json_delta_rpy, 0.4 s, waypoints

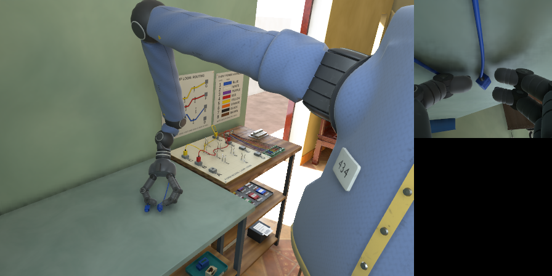R 471 -613 15, 4 65 -76, -95 26 17, 28, tips 0 -26 158, 15 25 160, -15 25 160. Base. Camera 399 287 684, -10 -91 -40, -100 9 5

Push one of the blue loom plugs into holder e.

{"arm": {"position": {"x": -0.3, "y": 21.5, "z": -7.4}, "rotation": {"roll": -0.2, "pitch": -0.1, "yaw": -0.1}, "thumb": {"thumb_x": 0.0, "thumb_y": 0.3, "thumb_z": 0.1}, "index": {"index_x": 0.0, "index_y": 0.1, "index_z": -0.1}, "middle": {"middle_x": 0.0, "middle_y": 0.1, "middle_z": -0.1}}}
